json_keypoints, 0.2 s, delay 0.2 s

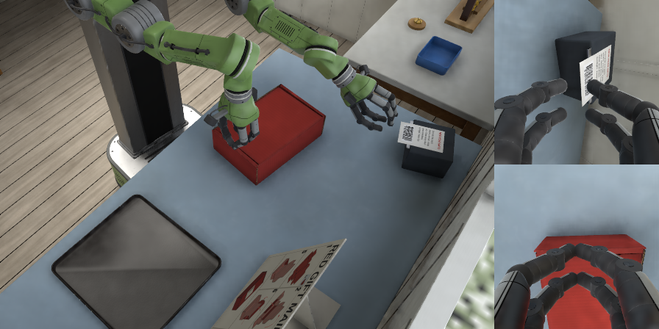R 578 -129 135, 0 0 -100, -100 1 0, 0, tips 19 -7 147, 18 5 147, -18 6 147, -18 -6 147. L 771 221 97, 78 26 -57, 54 18 82, 20, tips 18 18 147, 18 -18 147, -18 -18 147, -18 18 147. Base. Camera 1102 -607 976, -43 42 -80, 69 73 1
{"right": {"points": [577.7, -129.3, 255.0, 587.6, -129.5, 135.0, 567.6, -129.2, 135.0], "thumb": [18.6, -7.2, 146.6], "index": [18.4, 5.2, 146.9], "middle": [-18.4, 6.2, 147.5], "ring": [-18.4, -5.7, 147.0]}, "left": {"points": [677.4, 189.5, 165.9, 781.6, 224.5, 113.8, 759.7, 217.2, 80.7], "thumb": [18.4, 18.1, 146.6], "index": [18.4, -18.2, 146.7], "middle": [-18.4, -18.5, 146.9], "ring": [-18.4, 18.2, 146.8]}, "base": [0.0, 0.0, 0.000]}

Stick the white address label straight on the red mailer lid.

{"right": {"points": [577.9, -129.2, 255.0, 587.8, -129.4, 135.0, 567.8, -129.2, 135.0], "thumb": [18.6, -3.2, 145.1], "index": [18.4, 0.2, 143.8], "middle": [-18.4, -0.3, 144.4], "ring": [-18.4, 0.1, 144.0]}, "left": {"points": [709.8, 201.9, 150.5, 814.3, 236.1, 98.4, 792.3, 228.9, 65.2], "thumb": [18.4, 18.2, 146.6], "index": [18.4, -18.5, 147.0], "middle": [-18.4, -18.2, 147.0], "ring": [-18.4, 18.6, 146.9]}, "base": [0.0, 0.1, 0.000]}
